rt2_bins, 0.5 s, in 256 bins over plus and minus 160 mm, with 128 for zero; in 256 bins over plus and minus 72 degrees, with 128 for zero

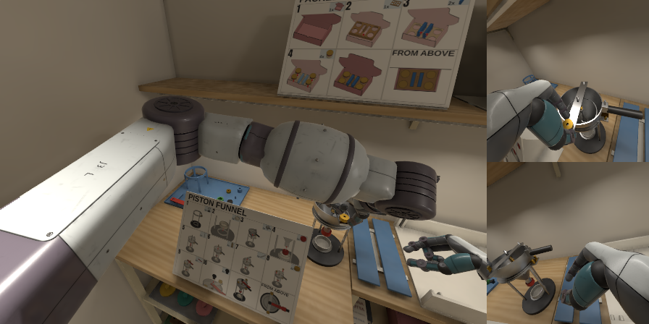R 517 -447 174, 27 71 -65, 93 -36 0, 10, tips 21 37 153, 23 80 154, 8 54 93. L 567 -248 266, 14 -21 -97, -83 -56 0, 13, tips 21 -35 153, 23 -82 155, 8 -54 92. Base. Camera 139 7 696, 85 9 -52, 10 -99 0

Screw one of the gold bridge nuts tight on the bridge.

0 128 128 128 128 128 128 233 128 128 128 128 128 128 128 128 128 128 128 128 128 128 128 230 129 128 128 128 128 128 128 128 128 128 128 128
